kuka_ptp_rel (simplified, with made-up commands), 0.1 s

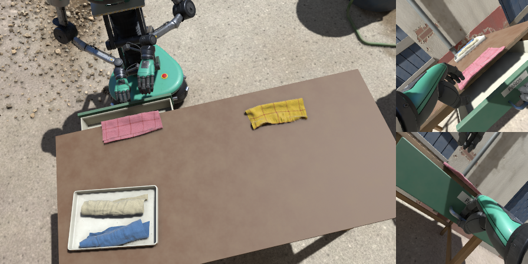R joints 17 21 -55 89 -66 -50 95, 526 -48 701, 67 -2 -74, 74 3 67, 0, tips 15 40 123, 17 52 125, 4 50 125, -13 55 121, -29 53 110. L joints 26 27 -34 115 4 -55 32, 566 66 869, 43 -13 -89, -86 25 -45, 44, tips 15 -17 125, 21 -76 125, 4 -76 125, -13 -77 121, -27 -78 109. Torso joints 229. Base. Camera 1448 234 2154, -42 2 -91, 20 98 -7

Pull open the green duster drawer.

R: PTP_REL {A1 -0.27, A2 0.07, A3 -0.08, A4 0.30, A5 -0.15, A6 -0.20, A7 -0.03}
L: GRIP(43.8)
